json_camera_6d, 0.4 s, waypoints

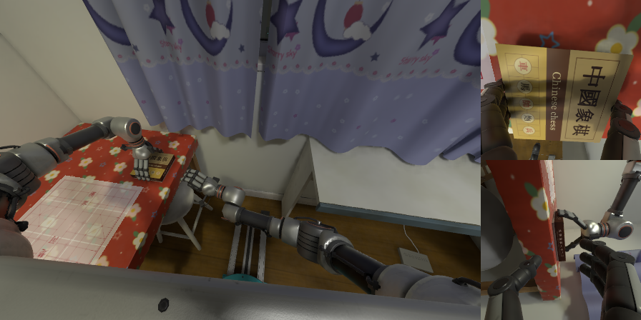R -240 95 744, -94 -28 21, 2 -64 -77, 61, tips 0 -40 145, 23 38 147, 0 38 147, -23 38 147. L -433 25 798, 2 64 76, 16 -76 63, 126, tips 0 85 139, 23 -83 140, 0 -83 140, -23 -83 140. Base. Head 5 50. Camera 651, 0 -64 -76
{"right": {"position": [-0.240, 0.095, 0.744], "rotation": [-0.346, 0.717, -0.605, 0.015, -0.640, -0.768], "gripper": 0.061, "thumb": [0.000, -0.040, 0.145], "index": [0.023, 0.038, 0.147], "middle": [0.000, 0.038, 0.147], "ring": [-0.023, 0.038, 0.147]}, "left": {"position": [-0.433, 0.025, 0.798], "rotation": [-0.986, -0.113, 0.120, 0.164, -0.756, 0.634], "gripper": 0.126, "thumb": [0.000, 0.085, 0.139], "index": [0.023, -0.083, 0.140], "middle": [0.000, -0.083, 0.140], "ring": [-0.023, -0.083, 0.140]}, "base": [0.000, 0.000, 0.000], "head": [0.086, 0.871]}

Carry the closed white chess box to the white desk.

{"right": {"position": [-0.240, 0.098, 0.747], "rotation": [-0.346, 0.717, -0.605, 0.008, -0.643, -0.766], "gripper": 0.061, "thumb": [0.000, -0.040, 0.145], "index": [0.023, 0.038, 0.147], "middle": [0.000, 0.038, 0.147], "ring": [-0.023, 0.038, 0.147]}, "left": {"position": [-0.433, 0.026, 0.799], "rotation": [-0.986, -0.113, 0.121, 0.164, -0.755, 0.635], "gripper": 0.126, "thumb": [0.000, 0.051, 0.151], "index": [0.023, -0.064, 0.147], "middle": [0.000, -0.066, 0.147], "ring": [-0.023, -0.066, 0.147]}, "base": [0.000, 0.000, 0.000], "head": [0.084, 0.872]}
